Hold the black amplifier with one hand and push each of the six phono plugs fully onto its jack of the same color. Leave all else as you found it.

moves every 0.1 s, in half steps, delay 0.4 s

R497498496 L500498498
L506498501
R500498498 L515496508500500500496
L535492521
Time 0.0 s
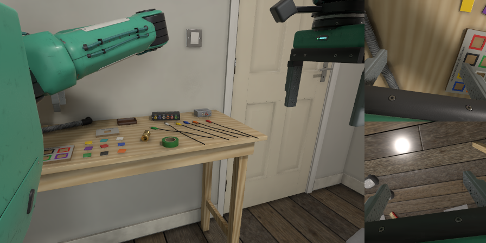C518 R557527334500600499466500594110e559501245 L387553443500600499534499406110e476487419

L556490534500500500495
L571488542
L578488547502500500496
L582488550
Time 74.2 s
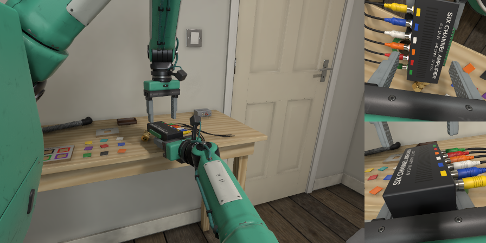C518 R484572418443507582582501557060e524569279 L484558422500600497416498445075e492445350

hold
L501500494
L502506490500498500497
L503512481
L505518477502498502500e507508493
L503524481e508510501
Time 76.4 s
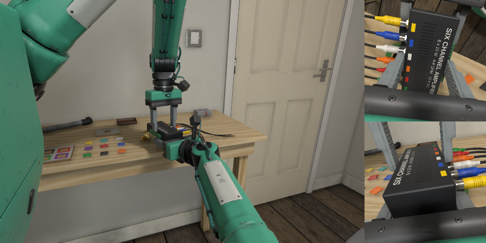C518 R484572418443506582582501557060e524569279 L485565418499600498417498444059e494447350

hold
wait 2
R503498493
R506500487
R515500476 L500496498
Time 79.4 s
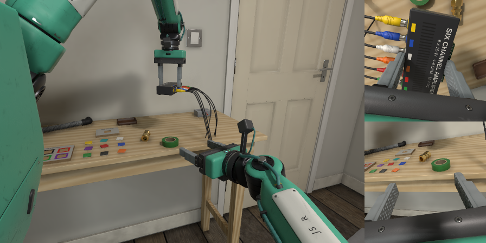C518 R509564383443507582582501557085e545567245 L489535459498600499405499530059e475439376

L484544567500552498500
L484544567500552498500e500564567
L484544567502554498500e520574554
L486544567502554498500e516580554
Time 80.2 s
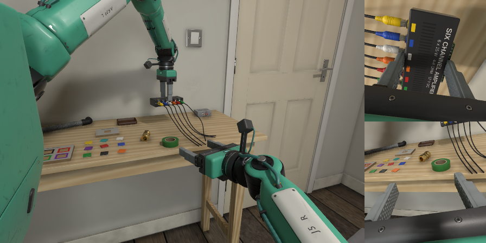C518 R509564383443507582582501557085e545567244 L483556490500600500457500590059e468458408

L496548527e518582526
L498544516e511566519
L497532507e508546513
L498516498e507528507
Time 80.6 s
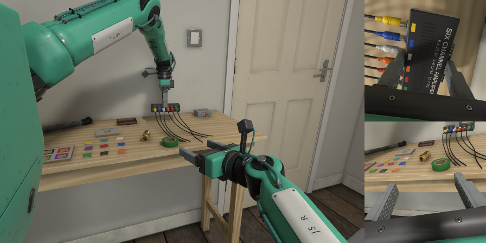C518 R509564383443507582582501557085e545567244 L479567504501600499489501599059e469475418

L499502496
hold
hold
hold
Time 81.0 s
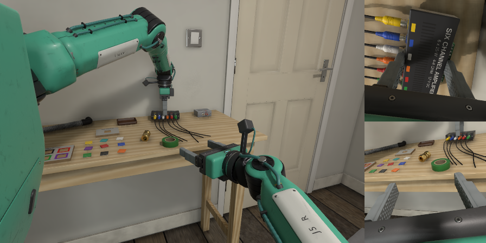C518 R509564383443507582582501557085e545567244 L479577509500600500492500600059e472487422

L499498496500500500515
hold
hold
hold
L498494498
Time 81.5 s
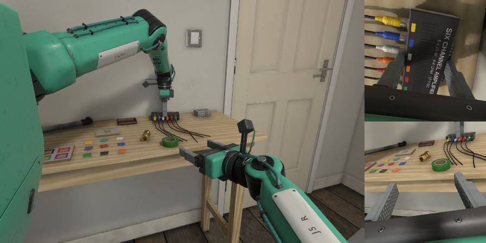C518 R509564383443507582582501557085e545567244 L479578509500600500492500600059e473488422

L498486498
L499472496
L501458494
L512442486
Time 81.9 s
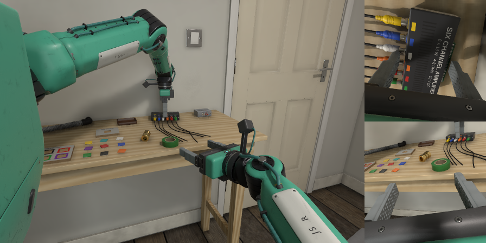C518 R509564383443507582582501557085e545567244 L479578509500600500492500600074e473488422

L526428474
L537424462
L539428462
L532442469
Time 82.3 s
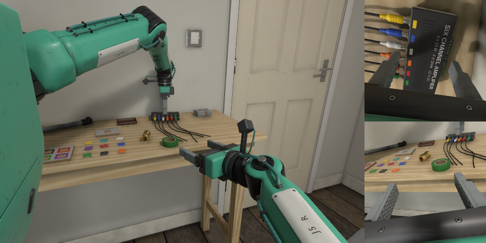C518 R509564383443507582582501557085e545567244 L479573509500600500492500600074e473485421

L521462479
L510478488
L503490493
hold
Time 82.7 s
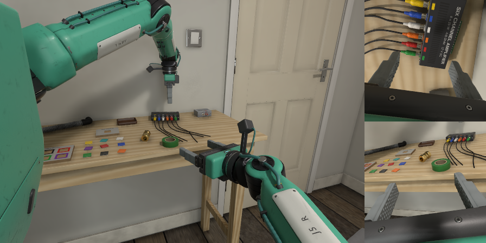C518 R509564383443507582582501557085e545567244 L487558502500600500492500600074e477475413

hold
L497496496
hold
hold
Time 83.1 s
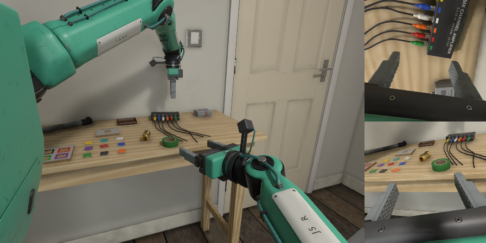C518 R509564383443507582582501557085e545567245 L490553500500600500492500600074e479472410

hold
hold
hold
hold
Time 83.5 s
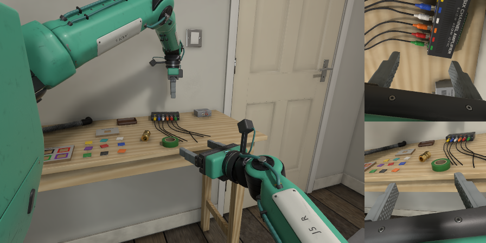C518 R509564383443507582582501557085e545567244 L490553500500600500492500600074e479472410

hold
hold
hold
hold
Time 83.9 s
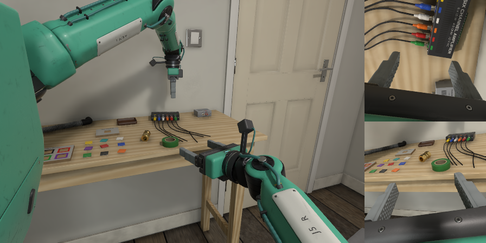C518 R509564383443507582582501557085e545567244 L490553500500600500492500600074e479472410

done
